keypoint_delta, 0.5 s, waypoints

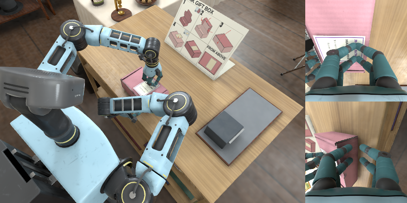R -80 820 477, 49 77 41, -59 64 -49, 15, tips 18 -16 131, 19 16 131, -19 17 131, -19 -16 131. L -9 778 607, 0 100 0, 76 0 64, 0, tips 19 4 130, 19 -6 130, -19 -4 130, -19 6 130. Base. Camera 1715, -1 85 53, 100 1 0

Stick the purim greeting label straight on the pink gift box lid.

R500500499504497503498503499i500501499m500501500r500500500 L482504486500500497500499497t500483491i500525484m500523485r500477486 B500500500
